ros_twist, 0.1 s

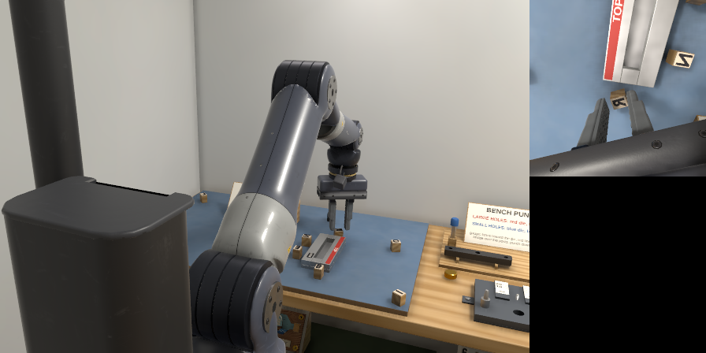R 647 26 53, 0 0 -100, -49 87 0, 26. Base. Camera -446 -283 537, 86 40 -31, 42 -91 0

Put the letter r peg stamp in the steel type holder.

twist: {linear: {x: 0.001, y: 0.007, z: -0.030}, angular: {x: 0.00, y: 0.00, z: 0.00}}
gripper: {position: 0.025}
cmd_vel: {linear: {x: 0.000, y: 0.000}, angular: {z: 0.00}}
